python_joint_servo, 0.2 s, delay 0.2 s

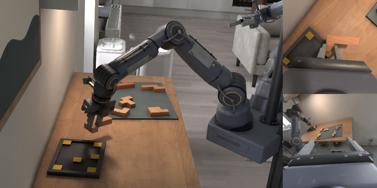R joints 44 -1 3 101 53 98 80, 366 -288 1132, 35 90 -27, 86 -42 -28, 110. L joints 34 38 -59 67 50 72 81, 326 688 888, 31 -4 -95, -12 -99 0, 25. Torso joints 446. Base. Camera -721 1600 1597, 62 -69 -38, -72 -69 7
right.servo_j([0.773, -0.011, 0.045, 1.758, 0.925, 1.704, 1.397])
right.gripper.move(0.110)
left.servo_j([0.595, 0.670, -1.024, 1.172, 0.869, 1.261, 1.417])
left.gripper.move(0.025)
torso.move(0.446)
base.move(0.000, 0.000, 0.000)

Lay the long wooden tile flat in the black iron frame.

right.servo_j([0.773, -0.010, 0.046, 1.758, 0.925, 1.703, 1.397])
left.servo_j([0.708, 0.736, -1.043, 1.033, 0.941, 1.259, 1.686])
left.gripper.move(0.014)
